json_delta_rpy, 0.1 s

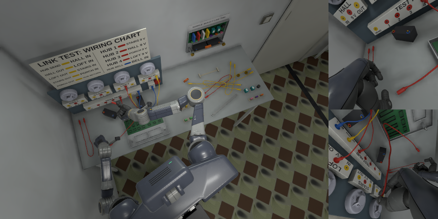R 615 -29 327, 97 26 0, -7 25 -97, 0, tips 15 39 125, 16 54 126, 6 45 64, -10 42 57, -22 42 51. L 536 181 91, -1 0 -100, -100 -9 1, 13, tips 17 -27 106, 17 -67 108, 6 -44 74, -10 -41 66, -22 -39 59. Base. Camera 48 -6 1474, 30 -19 -93, -58 -81 -3

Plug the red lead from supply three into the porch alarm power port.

{"left": {"position": {"x": -0.3, "y": 1.2, "z": -12.0}, "rotation": {"roll": -0.3, "pitch": -0.2, "yaw": 0.4}}}
